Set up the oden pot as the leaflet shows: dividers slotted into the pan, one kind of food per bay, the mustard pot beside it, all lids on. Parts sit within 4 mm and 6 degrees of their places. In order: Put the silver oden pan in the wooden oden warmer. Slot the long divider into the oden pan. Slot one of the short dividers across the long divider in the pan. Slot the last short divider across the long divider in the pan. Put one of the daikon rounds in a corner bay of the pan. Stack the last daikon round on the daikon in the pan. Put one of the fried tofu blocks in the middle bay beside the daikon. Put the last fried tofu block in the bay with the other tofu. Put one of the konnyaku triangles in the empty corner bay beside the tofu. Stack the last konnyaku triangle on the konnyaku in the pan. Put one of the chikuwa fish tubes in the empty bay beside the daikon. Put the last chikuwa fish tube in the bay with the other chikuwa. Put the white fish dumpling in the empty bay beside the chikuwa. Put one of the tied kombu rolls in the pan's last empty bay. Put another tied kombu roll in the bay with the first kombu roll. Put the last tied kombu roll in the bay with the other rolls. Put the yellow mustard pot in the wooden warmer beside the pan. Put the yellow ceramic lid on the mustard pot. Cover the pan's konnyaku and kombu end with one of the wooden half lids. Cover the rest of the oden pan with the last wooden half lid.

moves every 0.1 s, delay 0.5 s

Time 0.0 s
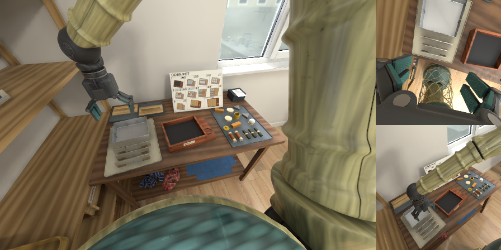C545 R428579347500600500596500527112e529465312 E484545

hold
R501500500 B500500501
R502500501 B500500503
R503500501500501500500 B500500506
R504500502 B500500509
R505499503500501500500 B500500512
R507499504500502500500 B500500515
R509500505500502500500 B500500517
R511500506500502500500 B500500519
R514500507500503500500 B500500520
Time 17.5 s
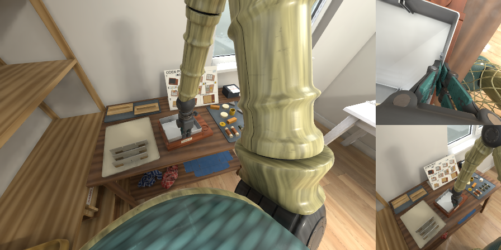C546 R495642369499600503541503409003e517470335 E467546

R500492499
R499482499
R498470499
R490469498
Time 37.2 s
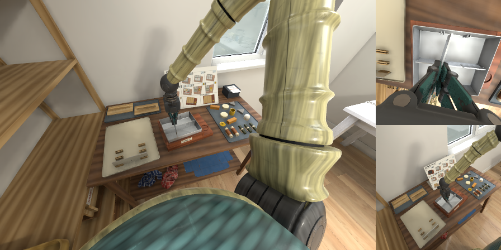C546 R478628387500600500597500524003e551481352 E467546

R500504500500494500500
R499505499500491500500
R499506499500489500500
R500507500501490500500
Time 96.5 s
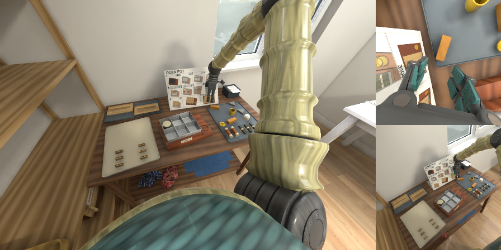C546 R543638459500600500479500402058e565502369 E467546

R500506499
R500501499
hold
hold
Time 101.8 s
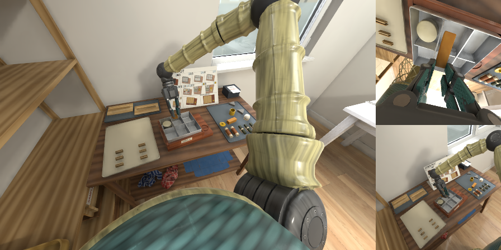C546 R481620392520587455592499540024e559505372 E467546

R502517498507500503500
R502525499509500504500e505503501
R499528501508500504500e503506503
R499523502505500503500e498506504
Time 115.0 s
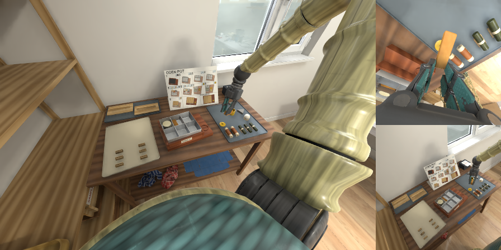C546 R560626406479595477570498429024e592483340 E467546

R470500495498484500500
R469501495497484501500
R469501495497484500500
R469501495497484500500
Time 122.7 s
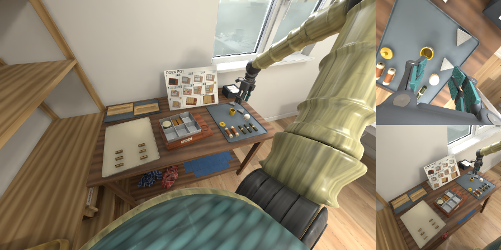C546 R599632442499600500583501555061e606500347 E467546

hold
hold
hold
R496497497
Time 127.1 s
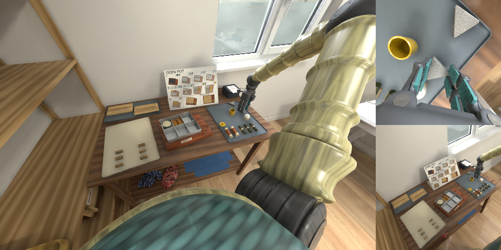C546 R606652444500600500582500557042e609511354 E467546

R461482485499518499500
R461488486499518500500
R461493487500518500500
R463497487500518500500
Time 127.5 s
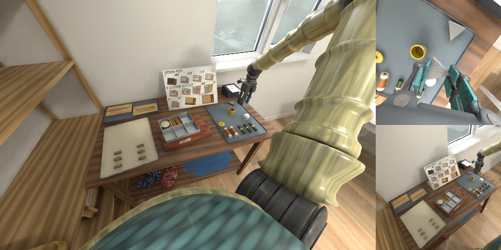C546 R597634440500600501590500543042e597496345 E467546

R465500489500518501500e477496504
R467504490499518501500
R469505490499518501500
R464502488500518501500
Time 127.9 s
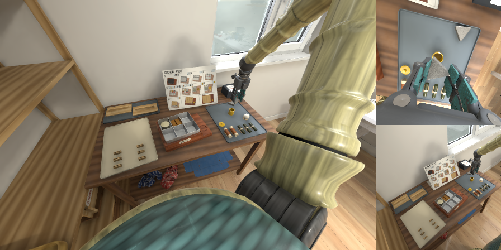C546 R581625434501600501599499516042e582484343 E467546

R460498485500518501500
R459497483500518500500
R460498484500518500500
R462500487500518500500
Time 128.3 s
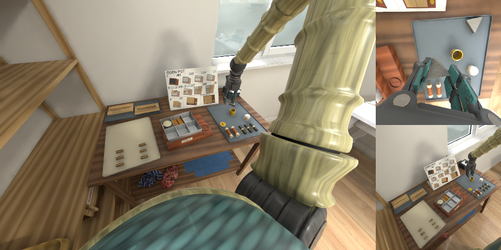C546 R570623432502600501600499492042e571479347 E467546

R466502488500518501500
R465502488500518501500e467496494
R461499486500517500500e466496493
R460499485500518500500e463497491
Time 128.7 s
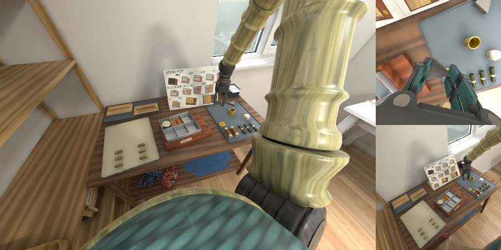C546 R549624424501600500592499461042e551475345 E467546

R461500486500518501500e462499490
R462500487499518501500e462500488
R460500486500517500500e462500487
R458503485500515500500e462502488
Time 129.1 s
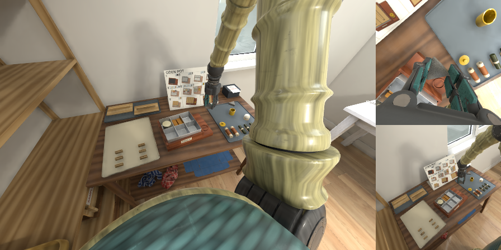C546 R533625419500600500578500437042e535473343 E467546

R461509486500512501500
R469514489500507501500
R484516494500503500500
R494514497
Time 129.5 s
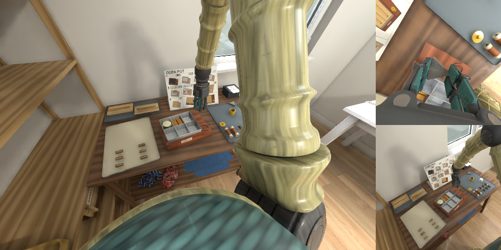C546 R518625414500600500560500420042e518472338 E467546

hold
hold
hold
hold
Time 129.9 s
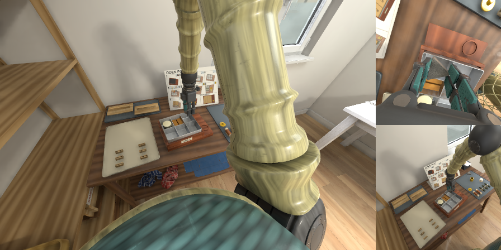C546 R499628408501600500541500409042e503474335 E467546

hold
R500500500
R501500501
hold
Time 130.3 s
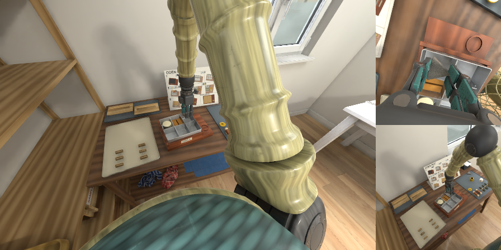C546 R498632407501600500540500408042e501476337 E467546

hold
hold
R499506499
R499513499
R499521499
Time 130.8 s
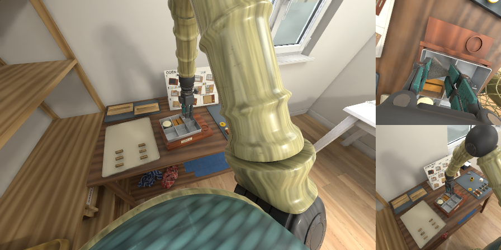C546 R498632407500600500540500409042e501476337 E467546

R499524499500500501500
R500521499
R500516500
R500512500
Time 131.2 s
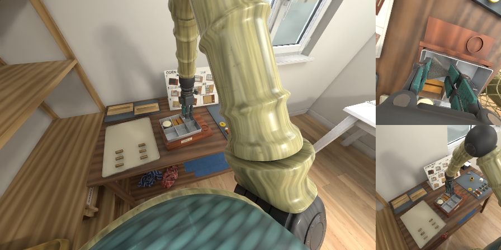C546 R498633407500600500540500409042e501477338 E467546

R500508499
R500504499
hold
hold
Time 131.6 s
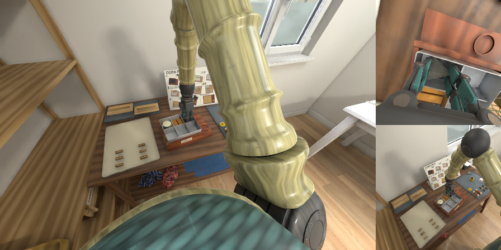C546 R498644407500600500541500409042e501482344 E467546

R500500500
hold
hold
hold
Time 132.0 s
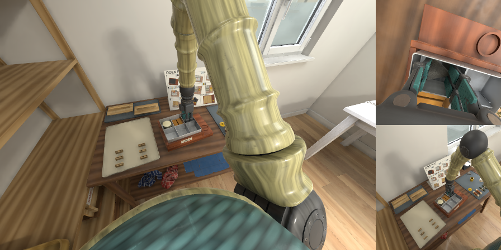C546 R498647407500600500540500409042e501484347 E467546

R500500500500500500503
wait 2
R500501500
R500500500
R500493499
R500485499
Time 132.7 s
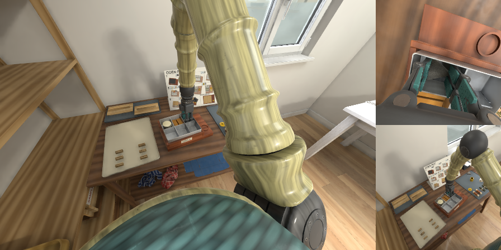C546 R498647407500600500540500409045e501484347 E467546

R500478499
R499478500
R499483500
R500488500
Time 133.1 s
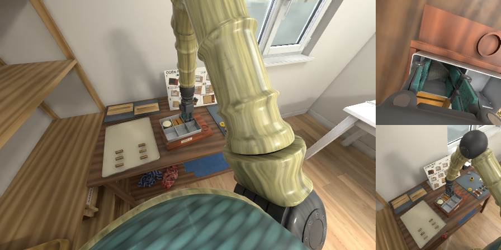C546 R498647407500600500540500409045e501485347 E467546

hold
hold
R499500500
hold
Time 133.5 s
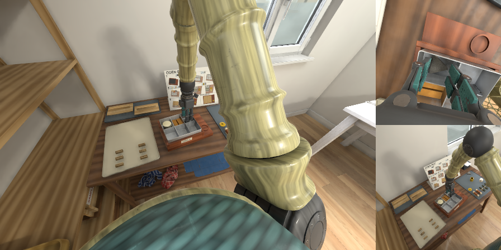C546 R498639407500600500540500409045e501480342 E467546

hold
R502492501500500500515
R506485503
R517484510
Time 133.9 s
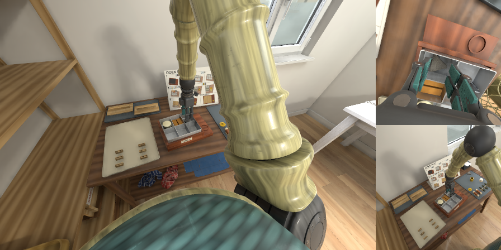C546 R498636407500600500540500409045e501478339 E467546

R529488518
R538495525
R543499529
R544501528
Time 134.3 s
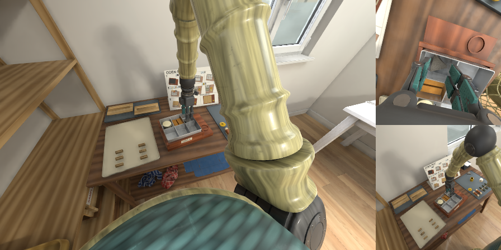C546 R498634407500600500540500409046e502477339 E467546

R544501527
R544501528
R544500529
R544500528
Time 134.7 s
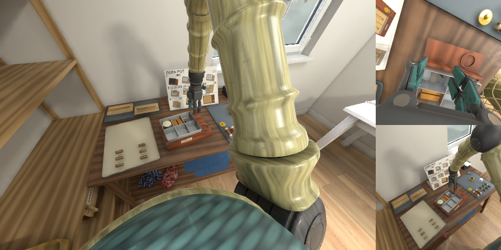C546 R510629415499600500540500409060e510476341 E467546

R544500527e530512517
R544501528e531513517
R544501528
R544501529
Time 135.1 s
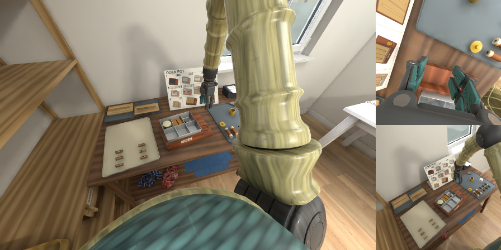C546 R532630429499600499540500409060e523480350 E467546

R544500528
R545500528
R544500528
R543500528
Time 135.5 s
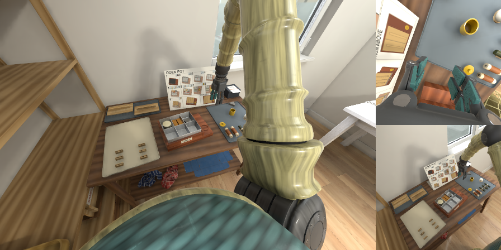C546 R552630441499600499540500409060e536486357 E467546

R542502527
R539506525
R533512521
R520515512
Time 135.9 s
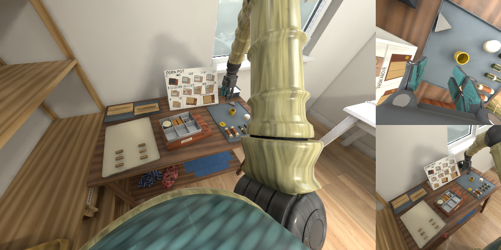C546 R573630454499600499540500409060e548493364 E467546

R507514504
R500507500
R498501499
hold
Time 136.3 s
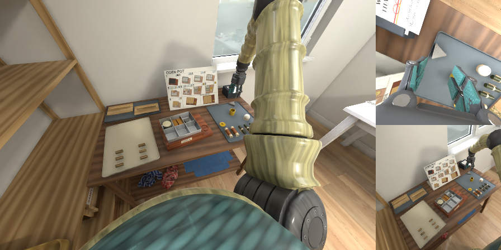C546 R589632464499600499540500408060e560504371 E467546

hold
hold
hold
R500501500
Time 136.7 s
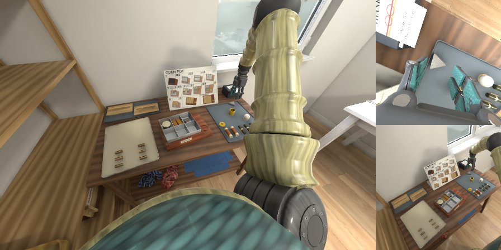C546 R594638467499600500540500408060e562510373 E467546

hold
R500500499
hold
hold
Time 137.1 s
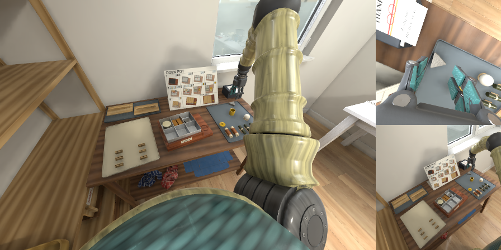C546 R595637468500600500540500408060e563510374 E467546

hold
R499506500
R500515500
R500525500500501500500
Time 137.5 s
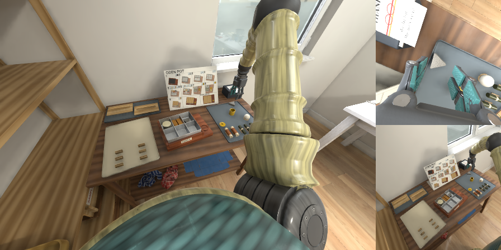C546 R595638468500600500540500408060e563510374 E467546

R499528501
R499526500
R499520498
R499515498
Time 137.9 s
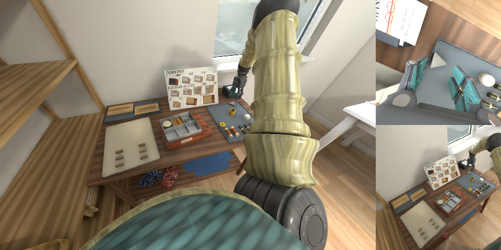C546 R595640468500600500540500408060e564511375 E467546

R499509499
R499504500
R500501500
hold
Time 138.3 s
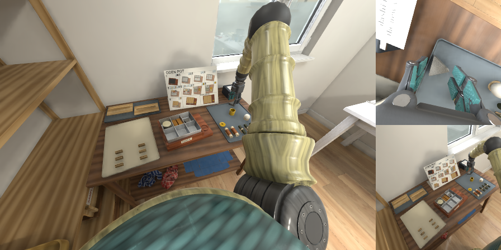C546 R594652468500600500539500408060e563518378 E467546

hold
hold
R499499499
hold
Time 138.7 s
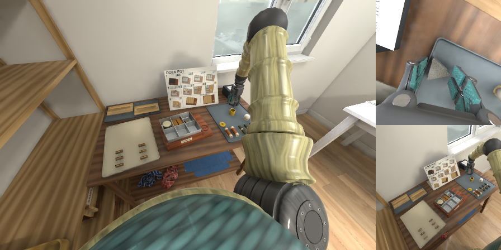C546 R595656468500600500539500408060e564521380 E467546

R499498499
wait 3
R499499499500500500480
hold
hold
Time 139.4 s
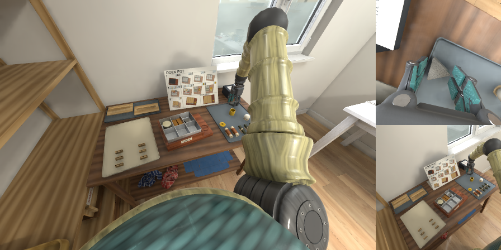C546 R594655468500600500539500408060e564521380 E467546

hold
hold
hold
R500495500500500499497
R500487500
